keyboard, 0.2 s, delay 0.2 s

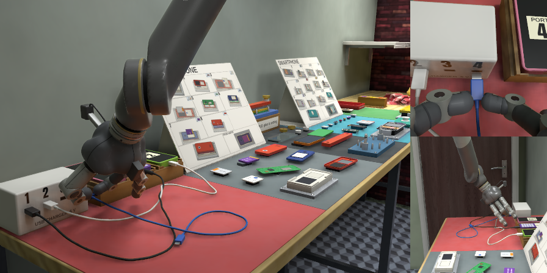R -215 288 768, -46 78 41, 63 -4 78, 8, tips 0 -18 158, 30 95 176, 0 13 161, -30 95 176. Camera 1161, 0 22 98, 100 -1 0

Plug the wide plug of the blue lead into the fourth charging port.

> a2 w2 x8
